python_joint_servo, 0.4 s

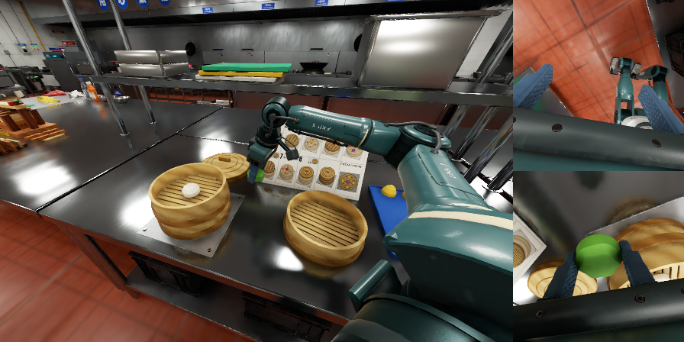R joints 90 63 -81 103 -90 84 10, 495 -290 962, 23 14 -96, -51 86 0, 52. L joints -4 136 19 85 136 -103 10, 372 402 1208, 0 0 -100, 0 -100 0, 110. Torso joints 337. Base. Head -32 34. Camera 104 -47 1283, 70 -44 -56, -53 -85 0
right.servo_j([1.572, 1.095, -1.412, 1.799, -1.576, 1.463, 0.167])
right.gripper.move(0.052)
left.servo_j([-0.070, 2.366, 0.336, 1.489, 2.366, -1.794, 0.183])
left.gripper.move(0.110)
torso.move(0.337)
base.move(0.000, 0.000, 0.000)
head.move(-0.558, 0.594)

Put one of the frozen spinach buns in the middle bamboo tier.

right.servo_j([1.593, 0.782, -1.405, 1.576, -1.605, 1.479, 0.175])
right.gripper.move(0.043)
